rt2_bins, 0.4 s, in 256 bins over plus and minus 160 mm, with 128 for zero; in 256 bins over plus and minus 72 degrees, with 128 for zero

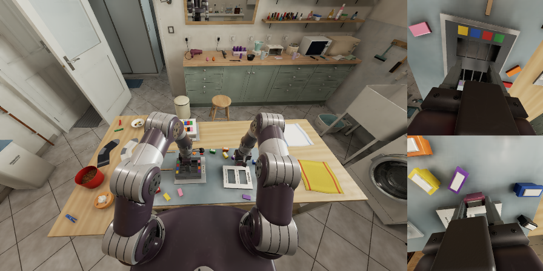R 462 -258 48, 0 0 -100, -2 -100 0, 44. L 438 80 84, -1 1 -100, 100 0 -1, 60. Base. Camera 20 -4 856, 65 -2 -76, -3 -100 0

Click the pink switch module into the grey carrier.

0 128 137 162 128 128 128 165 124 132 147 128 128 123 103 128 128 128
